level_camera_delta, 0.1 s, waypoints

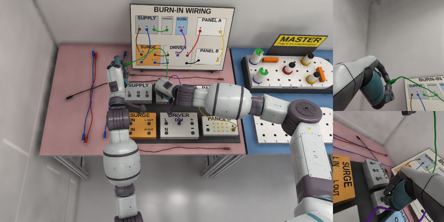R 66 1129 609, 4 98 20, -68 -12 72, 0, tips 22 47 152, 33 68 154, 8 65 154. L -117 898 620, 13 42 90, 40 81 -43, 0, tips 26 -44 134, 29 -68 135, 9 -55 78. Base. Camera 1201, 7 91 41, 100 -7 0

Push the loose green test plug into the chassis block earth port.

R500507501t500506498i499497499m500497498 L500500500t502490496i502511493m500500500 B500500500
